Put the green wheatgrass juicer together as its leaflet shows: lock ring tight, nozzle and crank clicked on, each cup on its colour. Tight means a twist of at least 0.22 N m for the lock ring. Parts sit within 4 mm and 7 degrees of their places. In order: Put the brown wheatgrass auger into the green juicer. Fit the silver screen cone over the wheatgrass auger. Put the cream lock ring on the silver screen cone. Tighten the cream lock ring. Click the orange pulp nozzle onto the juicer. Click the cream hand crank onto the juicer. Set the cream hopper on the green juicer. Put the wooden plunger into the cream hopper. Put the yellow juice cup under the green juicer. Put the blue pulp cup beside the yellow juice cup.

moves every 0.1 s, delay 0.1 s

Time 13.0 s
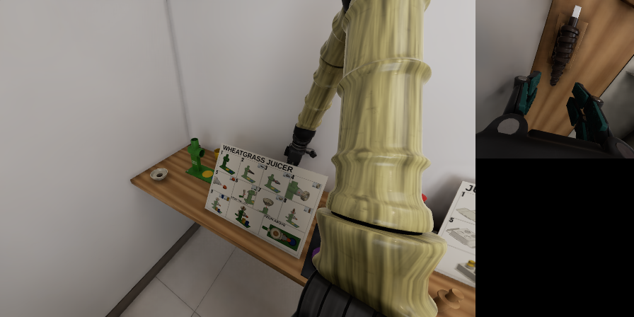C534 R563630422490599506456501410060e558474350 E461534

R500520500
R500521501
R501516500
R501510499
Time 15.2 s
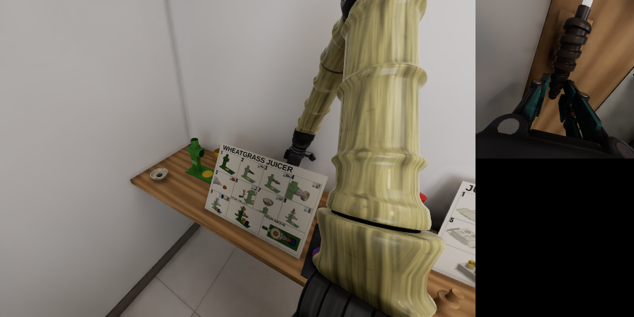C534 R564633422490599506456501410028e560476352 E461534

R500468500e487485483
R498469500499501499500e490486483
R497472500499502500500e490487485
R494477503500505500500e485490489
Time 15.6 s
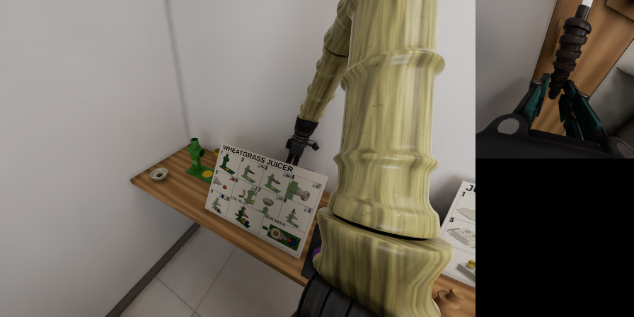C534 R564619422490599505456501410028e556468343 E461534

R490483505500510500500
R486490507500514500500
R483495508500516499500
R482496509500518499500
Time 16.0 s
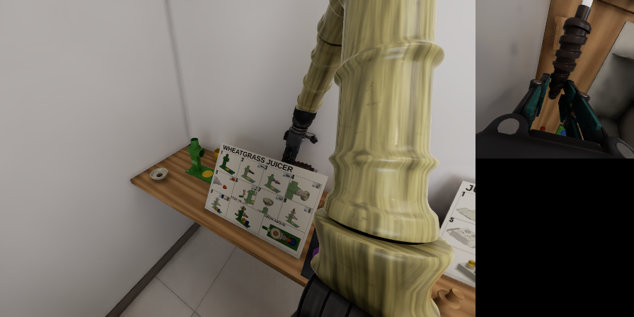C534 R560611425490599507444500417028e548465340 E461534

R481496509500518500500
R481496509500518500500
R482497509500518500500
R482497509500518500500
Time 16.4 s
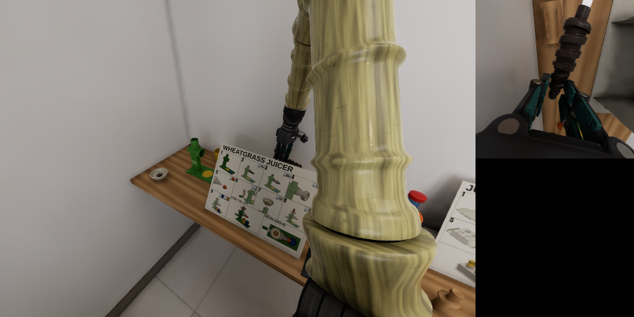C534 R551609429493599509423500436028e534466342 E461534

R482497509500519500500
R481497509500519500500e462508502
R481496509500518500500e462509502
R481496509500518500500
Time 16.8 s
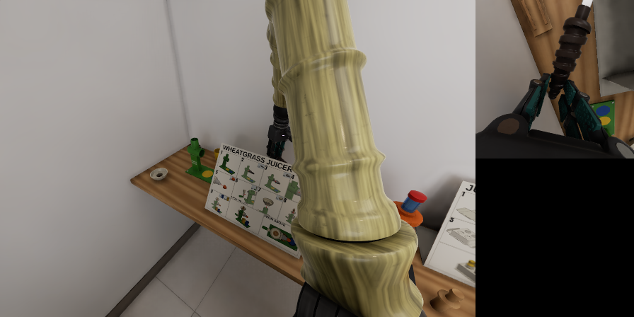C534 R543609433496599510408500461028e518469343 E461534

R482497509500518500500
R482497509500518500500
R482497509500518500500
R482497509500518500500
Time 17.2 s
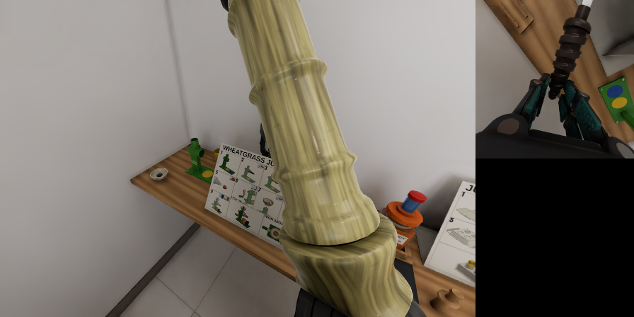C534 R535607438498599511401500489028e503474344 E461534

R481496509500519500500
R482497509500519500500e465518499
R482497509500518500500
R481497509500518500500
